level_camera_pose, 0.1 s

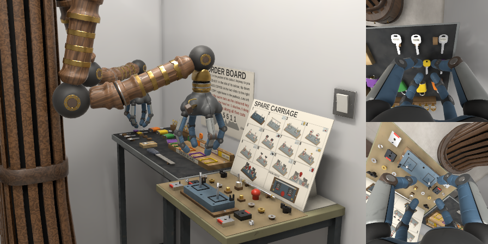R 59 413 1433, 0 100 0, -38 0 92, 78, tips 0 -49 179, 49 0 179, 0 48 179, -48 0 179. L -223 535 2264, 0 100 0, -94 0 34, 36, tips 0 28 179, 28 0 179, 0 -28 179, -28 0 179. Base. Camera 598, 0 23 97, 100 0 0
R515603608500600500462500592078t500500500i500500500m500500500r500500500 L444634816500600500406500534036t500500500i500500500m500500500r500500500 B500500500

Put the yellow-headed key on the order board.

L444639816500600500406500534036t500501500
